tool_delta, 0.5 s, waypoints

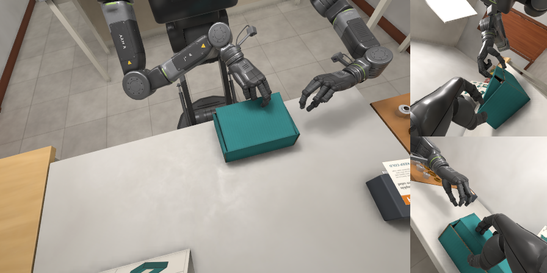R 103 557 436, 19 94 -27, 55 -33 -77, 53, tips 15 12 125, 23 79 125, 6 80 125, -10 41 67, -21 39 60. L 251 565 399, -56 68 -47, 73 67 10, 22, tips 15 -24 125, 22 -53 121, 6 -70 126, -10 -40 66, -22 -39 59. Base. Camera 1467, -11 87 48, 99 12 0

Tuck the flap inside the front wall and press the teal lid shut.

R501485530494500500501t500500500i501500500m500502500r500500501l500500500 L484485471469522485507i502484505m500501500r500500500l500500500 B500500500
